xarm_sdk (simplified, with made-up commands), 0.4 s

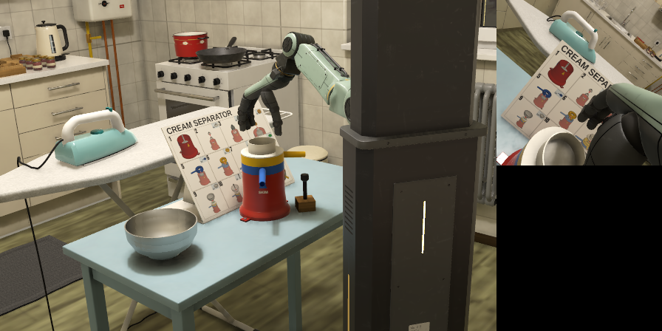R 481 162 259, 0 0 -100, 76 65 0, 98, tips 19 -2 149, 27 115 150, 5 114 150, -16 113 145. Base. Camera -1189 544 723, 93 -19 -32, -22 -98 -5
arm.set_servo_cartesian([481.2, 162.1, 259.3, -179.7, 0.0, 130.2])
arm.set_gripper_position(723)
arm.move_thumb(19.4, -2.4, 148.8)
arm.move_index(27.4, 115.3, 150.1)
arm.move_middle(5.0, 114.1, 149.6)
arm.move_ring(-16.3, 112.6, 145.2)
base.move(0.0, 0.0, 0.0)

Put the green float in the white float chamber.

arm.set_servo_cartesian([481.1, 162.1, 259.0, -179.7, 0.0, 130.2])
arm.set_gripper_position(850)
arm.move_thumb(19.4, -12.5, 147.8)
arm.move_index(30.5, 125.2, 149.3)
arm.move_middle(8.1, 125.3, 150.0)
arm.move_ring(-13.6, 48.1, 83.1)
